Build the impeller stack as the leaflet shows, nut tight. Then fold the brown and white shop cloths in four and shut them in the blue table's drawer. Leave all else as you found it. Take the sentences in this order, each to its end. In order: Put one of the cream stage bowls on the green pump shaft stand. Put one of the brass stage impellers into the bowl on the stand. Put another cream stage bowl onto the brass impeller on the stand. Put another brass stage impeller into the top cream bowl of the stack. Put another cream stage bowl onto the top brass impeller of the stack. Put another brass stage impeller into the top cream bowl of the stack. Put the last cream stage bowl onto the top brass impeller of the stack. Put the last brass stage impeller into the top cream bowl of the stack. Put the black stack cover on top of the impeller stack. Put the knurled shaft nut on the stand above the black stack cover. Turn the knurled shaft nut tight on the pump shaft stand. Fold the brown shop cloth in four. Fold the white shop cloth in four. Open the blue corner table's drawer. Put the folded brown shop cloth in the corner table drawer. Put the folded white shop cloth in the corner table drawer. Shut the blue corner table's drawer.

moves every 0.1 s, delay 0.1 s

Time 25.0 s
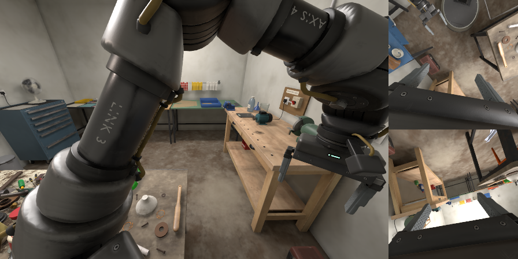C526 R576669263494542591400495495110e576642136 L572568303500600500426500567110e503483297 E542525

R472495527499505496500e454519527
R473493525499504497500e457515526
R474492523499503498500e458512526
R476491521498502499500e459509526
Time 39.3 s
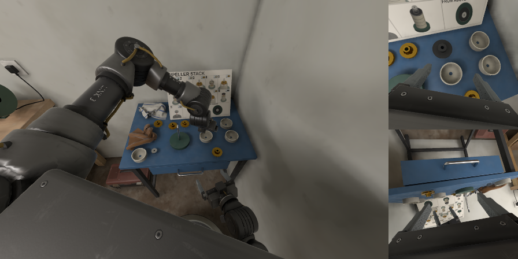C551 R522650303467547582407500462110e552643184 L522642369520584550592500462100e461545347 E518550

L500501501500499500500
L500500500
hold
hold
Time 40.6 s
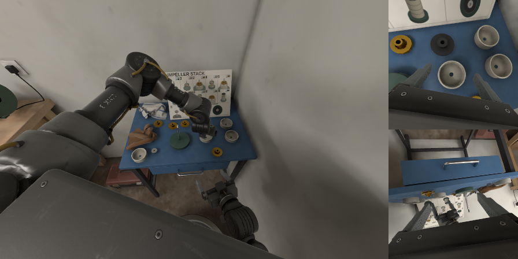C551 R522650303467547582407500462110e552643184 L523655370519584551593500464100e464556347 E518550

L500519500e496521500
L500515500e495521499
L500511500
L500509500
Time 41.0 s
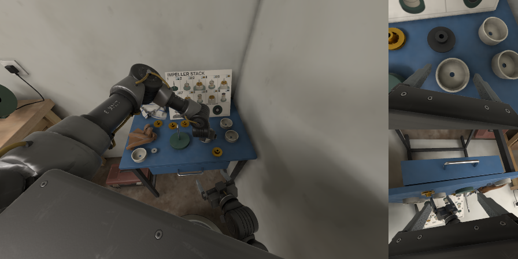C551 R522650303467547582407500462110e552643184 L523661370519584551593500464100e463562347 E518550

L500506499
L500504499
hold
L500501500
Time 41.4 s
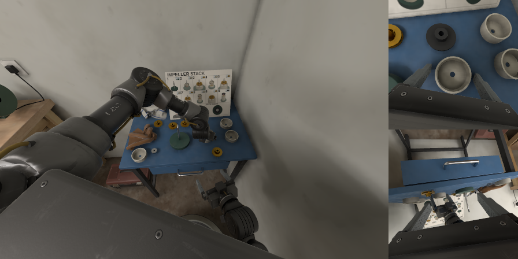C551 R522650303467547582407500462110e552643184 L523664370519584551593500464100e462565347 E518550

hold
hold
L500500500500500500494
hold
hold
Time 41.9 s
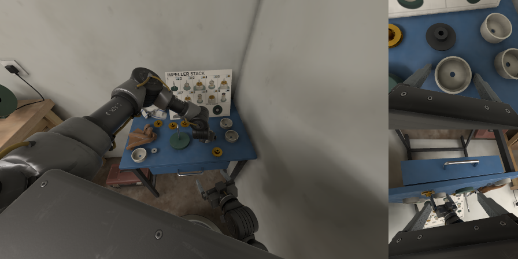C551 R522650303467547582407500462110e552643184 L523664370519584551593500464097e462565347 E518550

L500500500500500500494
hold
L500499500500500500494
hold
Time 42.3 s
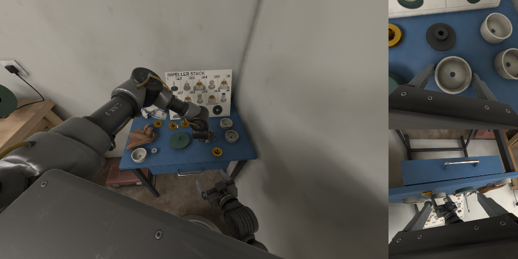C551 R522650303467547582407500462110e552643184 L523664370519584551593500464082e462565347 E518550

L500499500501500499494
L500500500
L500501500500500500494
hold
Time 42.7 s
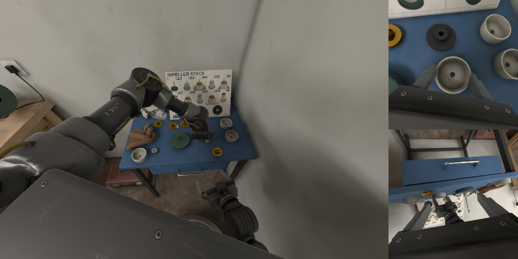C551 R522650303467547582407500462110e552643184 L523664370520583552593500464075e462565347 E518550

L501500500500500500494
hold
L500498500
L499494500
L499487500499500501500
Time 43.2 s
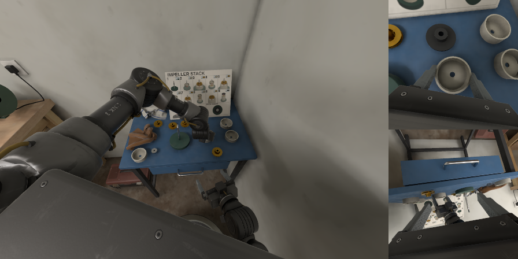C551 R522650303467547582407500462110e552643184 L523663370520583551593500464075e462565347 E518550

L497479499
L495469499
L491460498
L488453498e486463502
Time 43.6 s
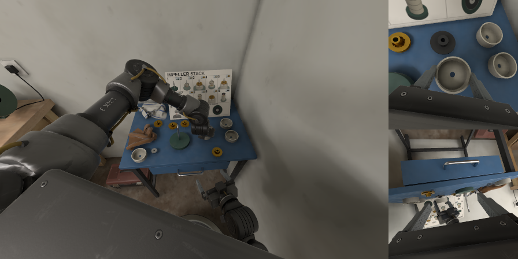C551 R522650303467547582407500462110e552643184 L521651370519584551593500464075e459556348 E518550

L487450497e486460501
L486449498e485459499
L485451497e482459497
L480458497
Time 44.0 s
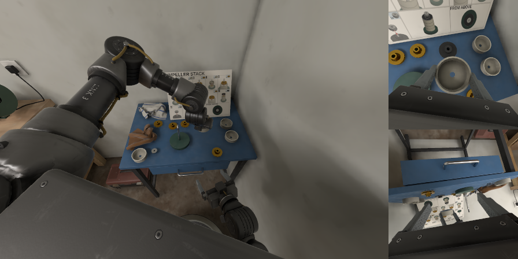C551 R522650303467547582407500462110e552643184 L517634369520584551593500464075e454544348 E518550

L475468496
L469480495
L464489493
L460496492
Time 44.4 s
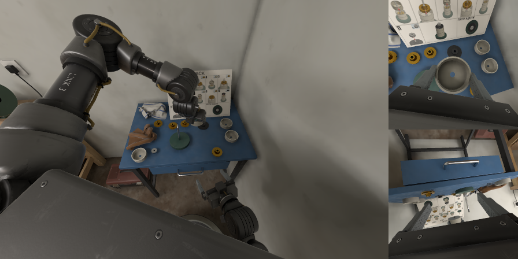C551 R522650303467547582407500462110e552643184 L506622367519584551593500464075e444533347 E518550

L460499492
L462501493
L467502494
L474503495e474501495
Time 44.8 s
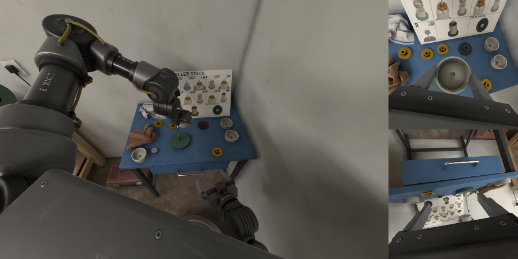C551 R522650303467547582407500462110e553643184 L491622364519584551593500464075e429532345 E518550

L483504496
L492504499
L497504499
hold
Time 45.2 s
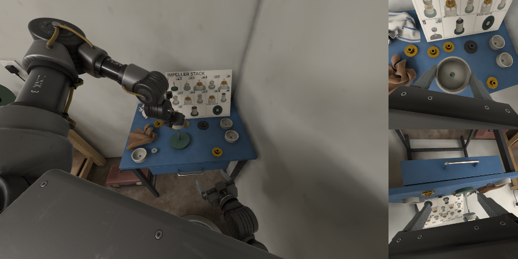C551 R522650303467547582407500462110e553643184 L484624363519584551593500464075e421534344 E518550

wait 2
L500500500
L500501500
L499503500
L498504500
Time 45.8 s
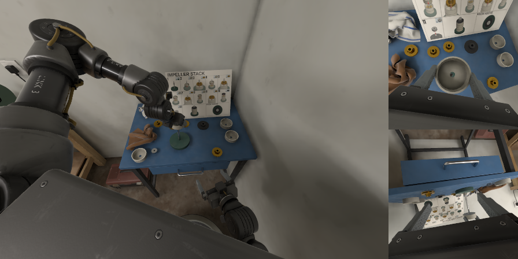C551 R522650303467547582407500462110e552643184 L484624363519584551593500464075e420534344 E518550

L498505500500500499500
L499506499
L500506499
L500506500
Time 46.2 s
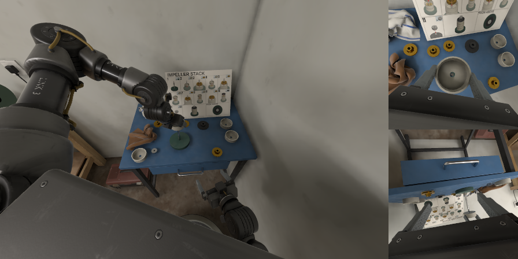C551 R522650303467547582407500462110e552643184 L484626363520584551593499464075e419536344 E518550

L500506500
L500506500
L500505500
L500505500
